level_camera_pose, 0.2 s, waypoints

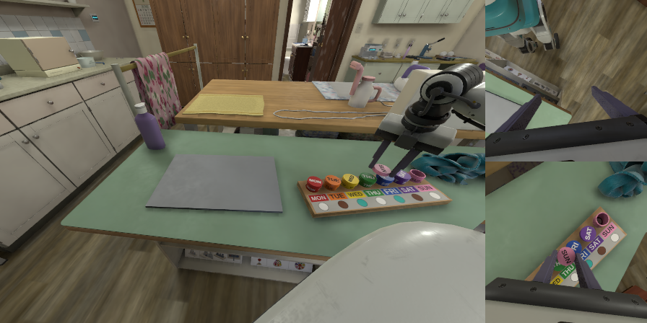R 438 340 373, 15 98 15, 69 0 -72, 44. L -392 182 39, 0 100 0, -85 0 -52, 128. Head -32 40. Camera 1362, 0 64 77, 100 0 0
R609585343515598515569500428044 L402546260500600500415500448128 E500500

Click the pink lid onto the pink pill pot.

R623585345517598515566500425039 L402545260500600500415500448128 E501501
